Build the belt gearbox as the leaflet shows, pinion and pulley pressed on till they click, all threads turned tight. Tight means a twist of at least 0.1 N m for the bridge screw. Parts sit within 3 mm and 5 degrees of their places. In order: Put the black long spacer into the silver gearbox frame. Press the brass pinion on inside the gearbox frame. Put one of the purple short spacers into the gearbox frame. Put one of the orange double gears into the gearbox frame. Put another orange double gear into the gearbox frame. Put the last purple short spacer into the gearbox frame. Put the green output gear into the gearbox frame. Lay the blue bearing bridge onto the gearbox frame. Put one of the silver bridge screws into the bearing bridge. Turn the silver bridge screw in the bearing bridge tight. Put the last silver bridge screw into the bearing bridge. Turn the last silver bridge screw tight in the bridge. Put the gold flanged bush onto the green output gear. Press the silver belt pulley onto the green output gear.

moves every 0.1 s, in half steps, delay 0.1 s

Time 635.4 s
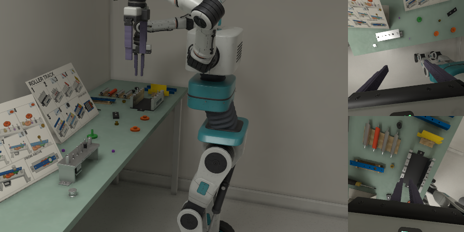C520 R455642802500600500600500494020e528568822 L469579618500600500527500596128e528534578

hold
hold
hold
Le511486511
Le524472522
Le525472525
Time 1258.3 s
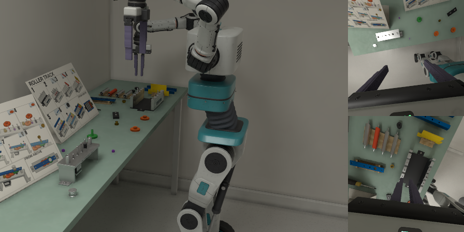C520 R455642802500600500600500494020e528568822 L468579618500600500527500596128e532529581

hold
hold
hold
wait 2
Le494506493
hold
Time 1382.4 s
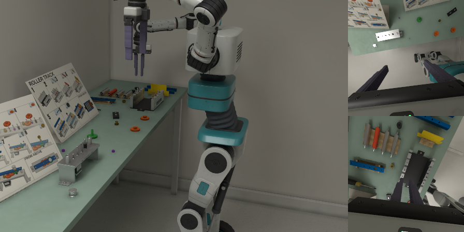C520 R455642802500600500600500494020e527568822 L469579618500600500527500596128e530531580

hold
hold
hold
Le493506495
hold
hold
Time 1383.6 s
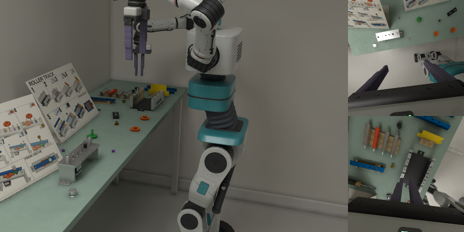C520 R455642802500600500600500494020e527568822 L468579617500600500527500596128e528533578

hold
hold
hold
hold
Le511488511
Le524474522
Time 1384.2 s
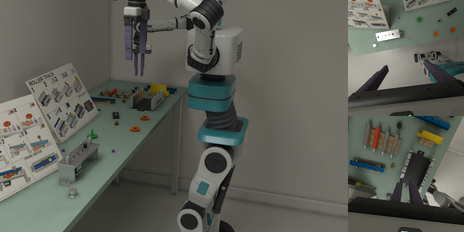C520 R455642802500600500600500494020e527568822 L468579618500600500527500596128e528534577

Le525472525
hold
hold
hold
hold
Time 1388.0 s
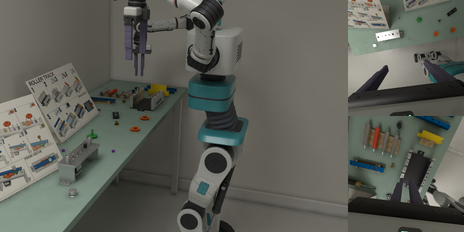C520 R455642802500600500600500494020e528568822 L468579618500600500527500596128e528534577

Le524474522
hold
hold
hold
hold
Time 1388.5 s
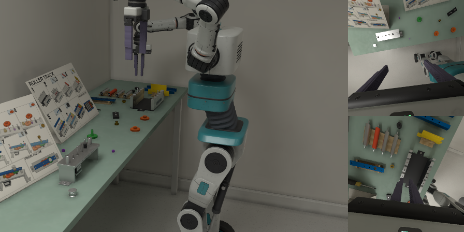C520 R455642802500600500600500494020e527568822 L468579617500600500527500596128e532529581

hold
Le494508493
hold
hold
hold
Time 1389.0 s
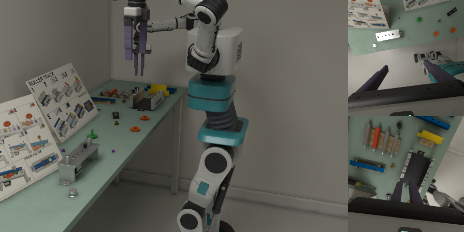C520 R455642802500600500600500494020e528568822 L468579618500600500527500596128e531530581

hold
hold
Le492508493
hold
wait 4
Le492508493
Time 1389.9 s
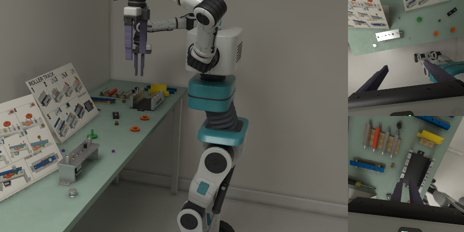C520 R455642802500600500600500494020e528568822 L469579618500600500527500596128e530531580

hold
hold
hold
hold
hold
Le494508493
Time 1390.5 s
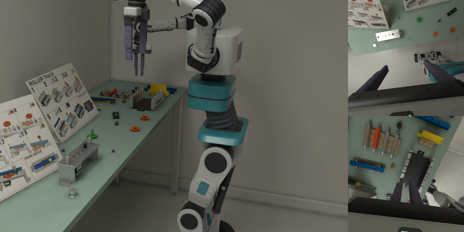C520 R455642802500600500600500494020e527568822 L468579618500600500527500596128e529532579

hold
hold
hold
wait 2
Le493506495
hold
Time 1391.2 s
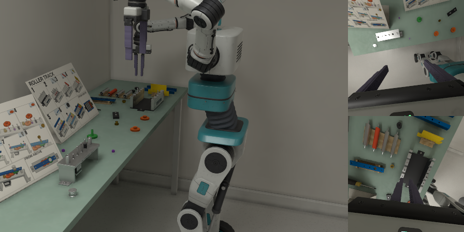C520 R455642802500600500600500494020e527568822 L469579618500600500527500596128e528533578

hold
hold
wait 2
Le514484514
Le527470525
Le523472524
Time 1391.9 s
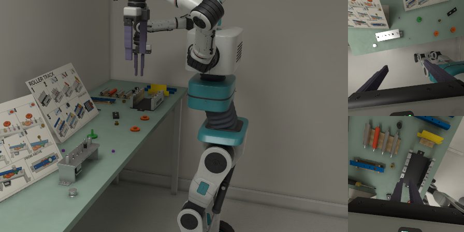C520 R455643802500600500600500494020e527568822 L468579617500600500527500596128e529533578

hold
hold
hold
hold
Le495506496
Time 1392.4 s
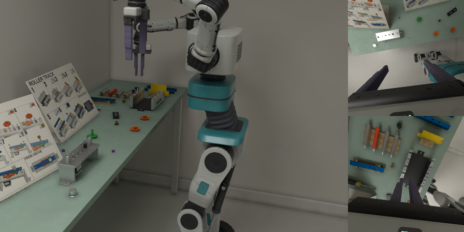C520 R455642802500600500600500494020e527568822 L468579617500600500527500596128e532529581

hold
hold
hold
hold
Le496506494
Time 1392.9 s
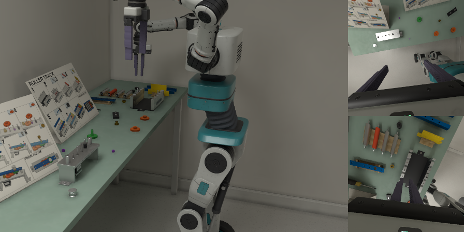C520 R455642802500600500600500494020e527568822 L468579618500600500527500596128e531530581

hold
Le492508493
hold
hold
hold
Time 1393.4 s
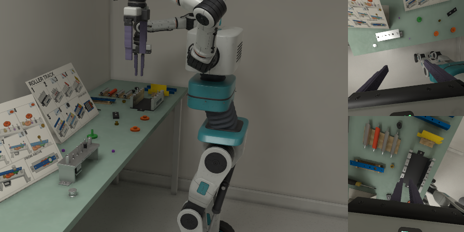C520 R455642802500600500600500494020e528568822 L469579618500600500527500596128e530532579

hold
hold
Le494508493
hold
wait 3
Le493506495
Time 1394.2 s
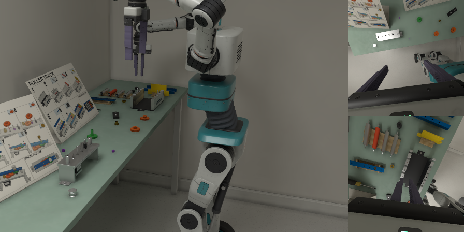C520 R455642802500600500600500494020e527568822 L468579618500600500527500596128e529533579

hold
hold
hold
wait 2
Le493506495
hold
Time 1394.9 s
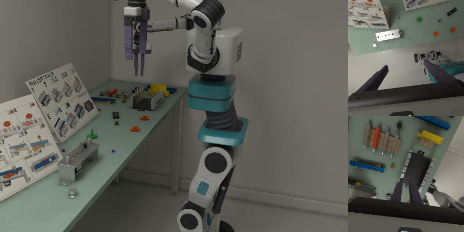C520 R455642802500600500600500494020e527568822 L468579618500600500527500596128e528533578

hold
hold
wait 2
Le513486511
Le525470525
Le525472525
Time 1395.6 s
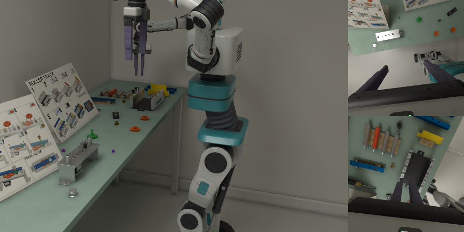C520 R455642802500600500600500494020e527568822 L468579617500600500527500596128e529533578

hold
hold
hold
hold
hold
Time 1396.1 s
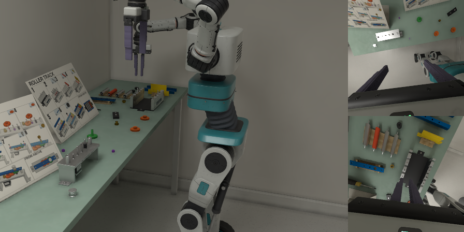C520 R455642802500600500600500494020e527568822 L468579617500600500527500596128e532529581

Le494508493
hold
hold
hold
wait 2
Le494506493
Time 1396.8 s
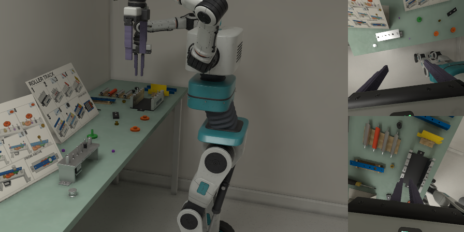C520 R455642802500600500600500494020e528568822 L469579618500600500527500596128e531530580

hold
hold
hold
hold
Le495506496
hold
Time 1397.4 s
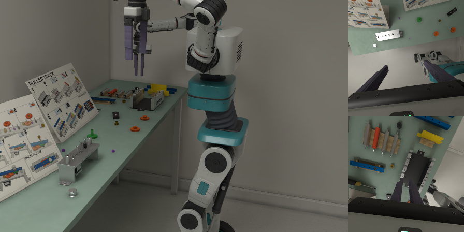C520 R455642802500600500600500494020e527568822 L469579618500600500527500596128e530531580

Le493506495
hold
hold
hold
hold
Le495506496
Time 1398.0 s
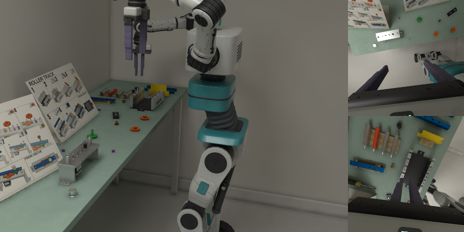C520 R455642802500600500600500494020e527568822 L468579618500600500527500596128e529533579

hold
hold
hold
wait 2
Le494508493
hold
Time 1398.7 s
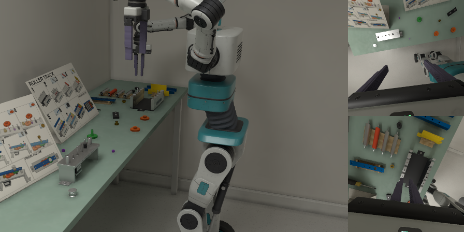C520 R455642802500600500600500494020e528568822 L468579618500600500527500596128e529533578

hold
hold
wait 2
Le511486511
Le524472522
Le525472525
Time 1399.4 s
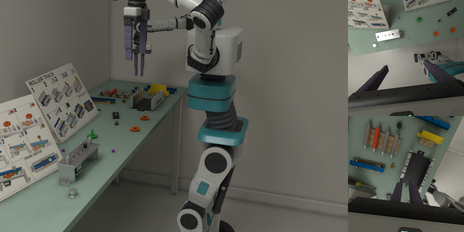C520 R455642802500600500600500494020e528568822 L468579617500600500527500596128e529533578

hold
hold
hold
hold
hold
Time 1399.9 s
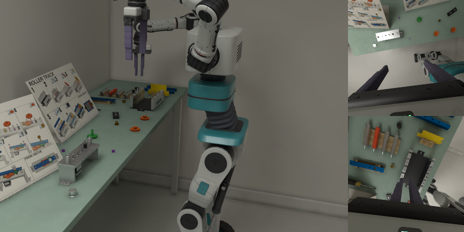C520 R455642802500600500600500494020e527568822 L468579617500600500527500596128e532530581

Le496506494
hold
hold
hold
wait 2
Le494506493
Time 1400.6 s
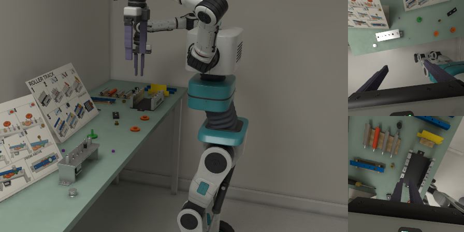C520 R455642802500600500600500494020e528568822 L469579618500600500527500596128e531530581

hold
hold
hold
hold
Le494508493
hold
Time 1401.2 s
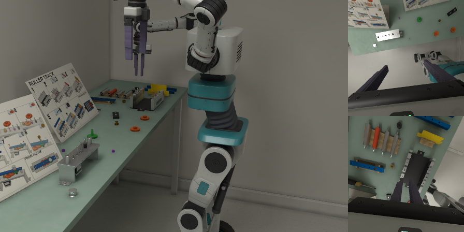C520 R455642802500600500600500494020e527568822 L469579618500600500527500596128e530531580

hold
hold
Le495504496
hold
hold
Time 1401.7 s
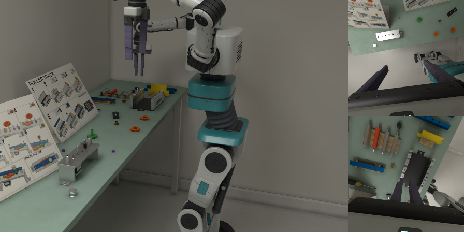C520 R455642802500600500600500494020e527568822 L468578618500600500527500596128e529532579

Le493508495
hold
hold
hold
hold
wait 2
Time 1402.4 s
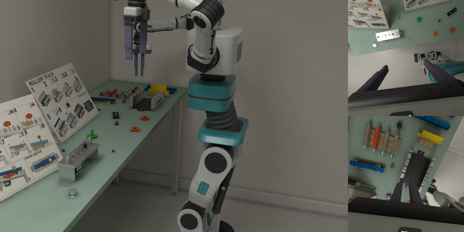C520 R455642802500600500600500494020e528568822 L469579618500600500527500596128e528534578

Le495506496
hold
hold
hold
Le504492506
Le518480515
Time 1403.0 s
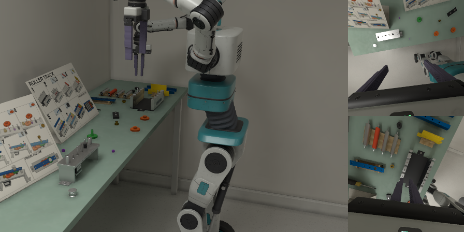C520 R455642802500600500600500494020e528568822 L468579618500600500527500596128e528534577

Le525472525
Le520476521
hold
hold
hold
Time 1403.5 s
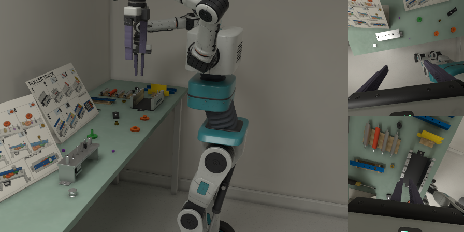C520 R455642802500600500600500494020e527568822 L469578618500600500527500596128e532529581

hold
hold
Le494508493
hold
hold
hold
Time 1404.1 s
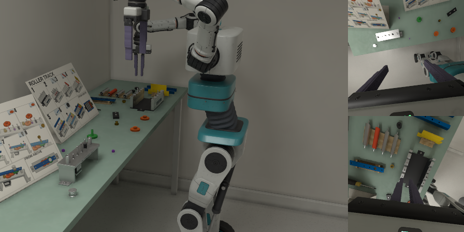C520 R455642802500600500600500494020e527568822 L468579618500600500527500596128e531530581

hold
Le495506496
hold
Le494506493
hold
hold
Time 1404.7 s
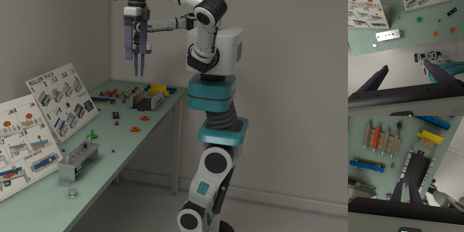C520 R455642802500600500600500494020e528568822 L469578618500600500527500596128e530531580

hold
hold
hold
Le495506496
hold
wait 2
